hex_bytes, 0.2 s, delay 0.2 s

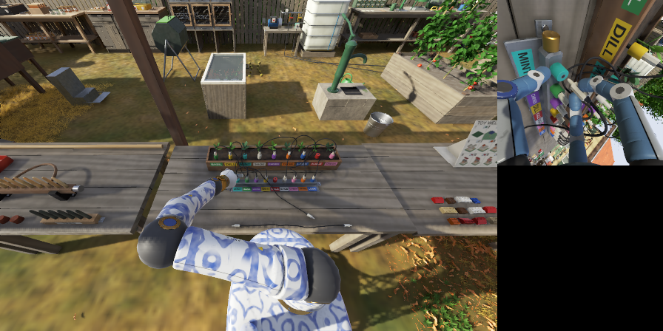R -68 728 520, 29 65 70, 26 -76 60, 35, tips 0 -52 146, 11 -1 143, -12 -2 143. Base. Head 0 51. Camera 825, 0 78 63, 100 0 0

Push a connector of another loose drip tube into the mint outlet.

7FC7E28237F57F67E2DC8800800800800800800800800800800800800800800
